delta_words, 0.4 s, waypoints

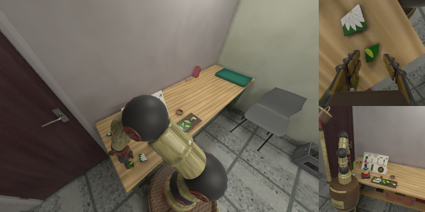R -216 834 264, 0 100 0, 5 0 -100, 58. Base. Camera 891, 0 70 71, 100 0 0

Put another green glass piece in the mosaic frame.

R down 27 away 1 tipaway 0 close 7 B500500500
